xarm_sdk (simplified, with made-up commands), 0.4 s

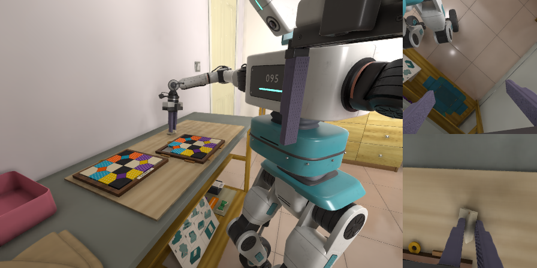R 315 -603 838, 14 9 -99, -81 -56 -17, 19. L 322 299 1081, 0 0 -100, 0 100 0, 128. Base. Camera 534 411 1180, -35 -87 -34, -92 38 -4
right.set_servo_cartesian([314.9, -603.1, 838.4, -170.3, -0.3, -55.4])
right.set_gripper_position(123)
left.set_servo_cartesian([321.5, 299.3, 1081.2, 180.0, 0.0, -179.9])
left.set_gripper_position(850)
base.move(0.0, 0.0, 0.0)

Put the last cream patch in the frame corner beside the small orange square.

right.set_servo_cartesian([333.2, -546.0, 878.5, -167.5, -0.1, -31.6])
right.set_gripper_position(84)
left.set_servo_cartesian([321.5, 300.0, 1081.2, 180.0, 0.0, -179.9])
base.move(0.1, 0.1, 0.0)
